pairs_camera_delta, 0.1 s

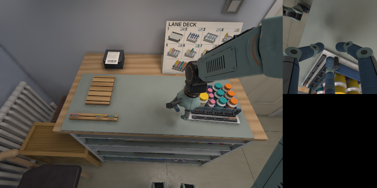R 187 81 630, 2 59 80, 9 -80 59, 27, tips 0 -21 146, 19 11 147, -19 11 147. Base. Head 3 54. Camera 1512, 0 -59 -81

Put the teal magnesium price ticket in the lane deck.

position x=-56 y=-2 z=+1 rotation rx=+0.0 ry=-0.9 rz=-0.2 thumb thumb_x=+0 thumb_y=+0 thumb_z=+0 index index_x=+0 index_y=+0 index_z=+0 middle middle_x=+0 middle_y=+0 middle_z=+0
